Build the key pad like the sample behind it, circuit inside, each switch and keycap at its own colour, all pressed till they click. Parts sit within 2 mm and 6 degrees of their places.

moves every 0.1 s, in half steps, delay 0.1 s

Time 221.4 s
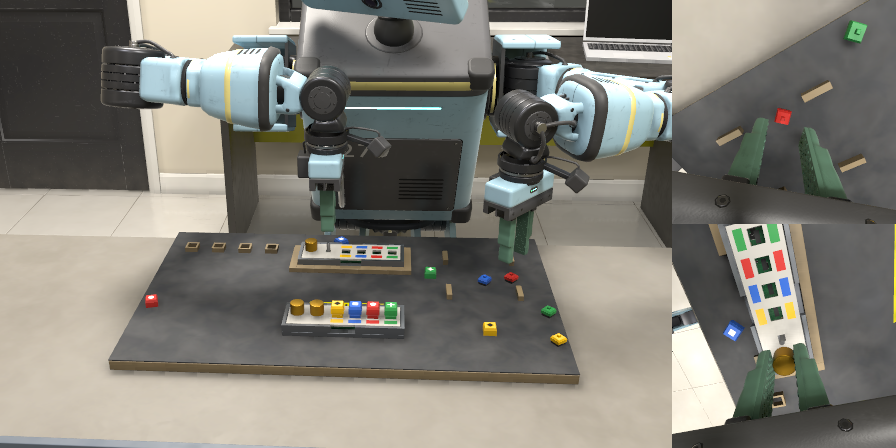C526 R495645544500600501493501400019e420587560 L566648524500600499428499431030e638602552

hold
R502500501
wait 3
R500512503 L500516500
R499526504e498506499 L502534501
R499530502e498506499 L502538501
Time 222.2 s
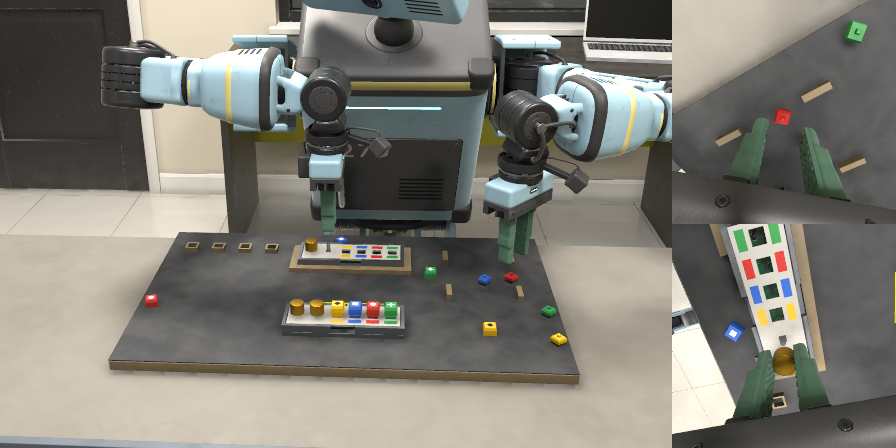C526 R496646544500600501493501400019e420588560 L566649524500600499428499431030e638602552

R500526500 L500534500
R500522500 L499526502
R500516500 L500514500
R500510500 L500508500
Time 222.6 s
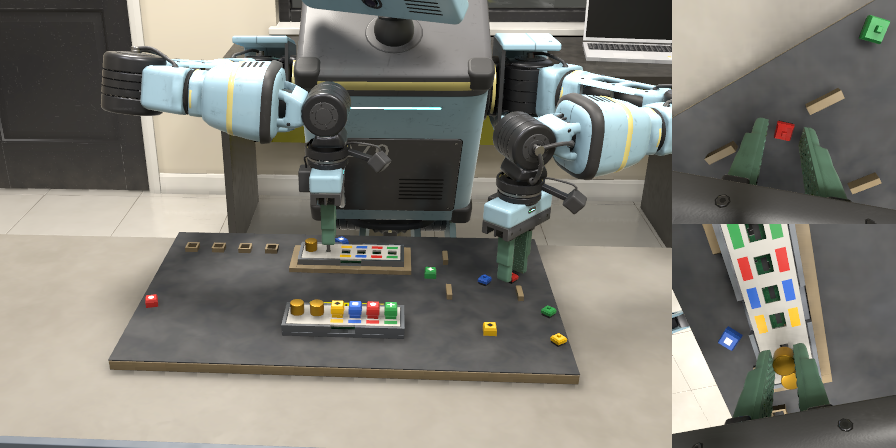C526 R495652545500600501493501400019e420590560 L566657524500600499428499431030e638606552

R500508500 Le502492501
R500506500
hold
hold
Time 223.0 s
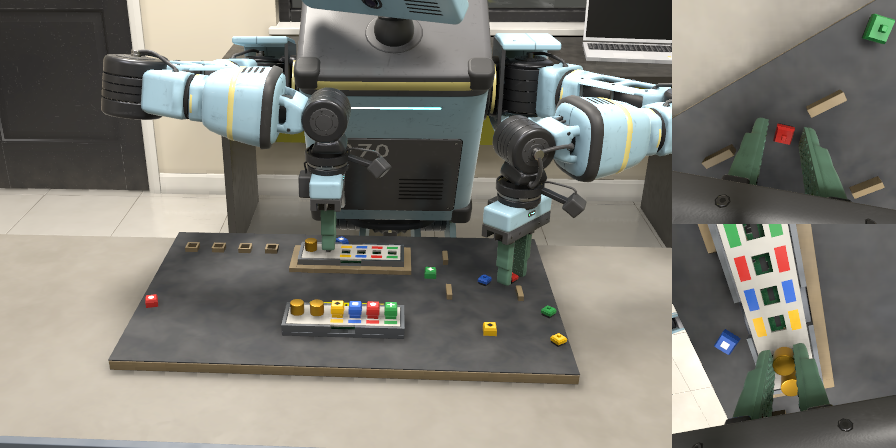C526 R495654545500600501493501400019e420591559 L566658524500600499428499431030e638605552

hold
R500506500 L500500500502500501478
R500512500
L500500500500500500500
R500504500500502500510
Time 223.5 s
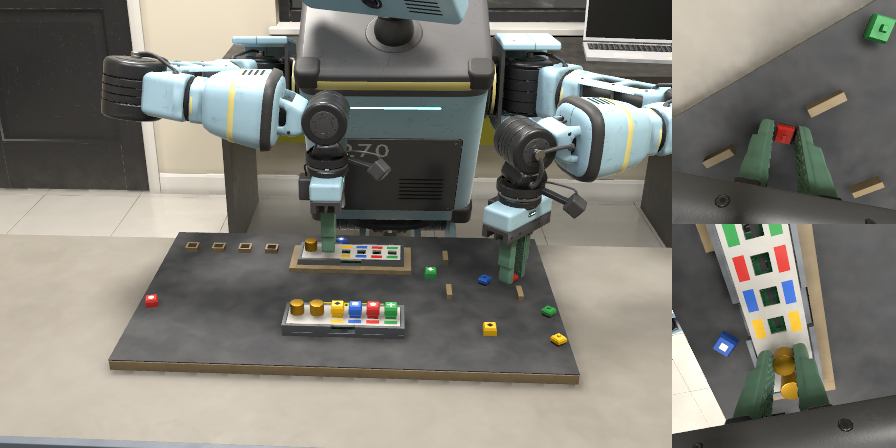C526 R495655545500600501493501400019e420591559 L566658524499600500428499431015e638605552

R500502500500502500507
hold
hold
R500496500
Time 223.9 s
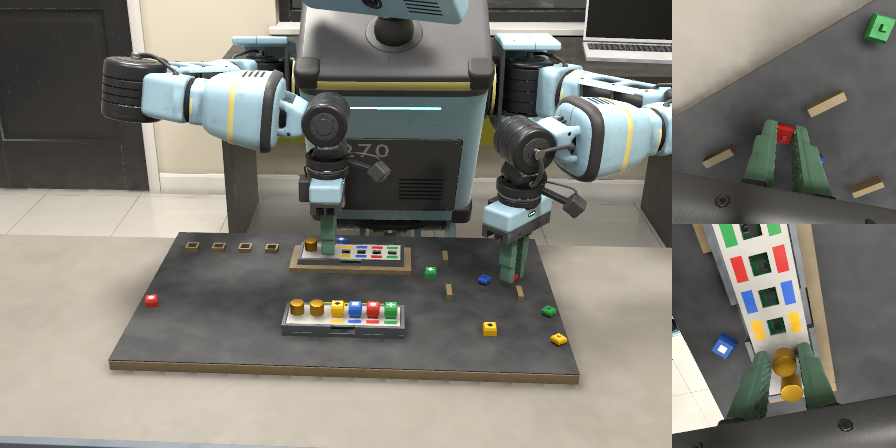C526 R495656545500600501492501400026e420592559 L566658524499600499428499431014e638605552

R500476500
R500458500
R500470500
R499492502500500500474
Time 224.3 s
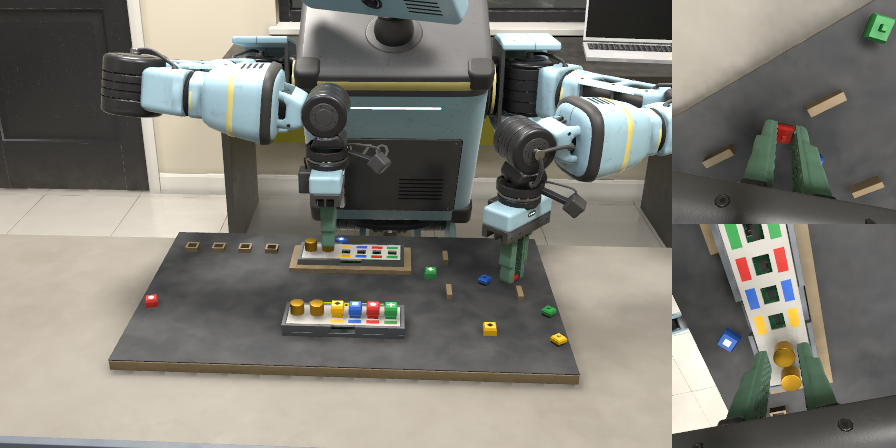C526 R495651545500600500492501400026e420589560 L566658524499600499428499431014e638605552

R498502499
R498504499
R500508500
R502512501
